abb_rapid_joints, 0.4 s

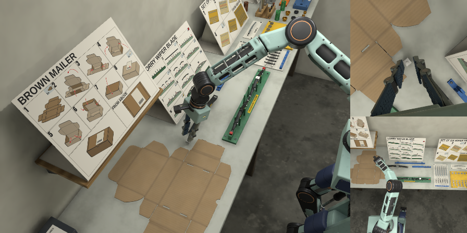R joints 23 61 51 84 -55 47 -21, 653 109 905, 20 11 -97, 88 -46 13, 26. Torso joints 402. Base. Camera 257 858 1926, 35 -58 -73, -89 -45 -7
MoveAbsJ [23.1,60.8,51.0,84.4,-55.3,47.1,-20.5], vmax, fine, tool0;
g_MoveTo 26.2;
Set_torso [401.5];
Set_base [0.0,0.0,0.0];

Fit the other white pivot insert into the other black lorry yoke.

MoveAbsJ [15.8,68.6,53.0,66.1,-52.4,68.3,-47.8], vmax, fine, tool0;
Set_base [0.2,0.0,0.0];
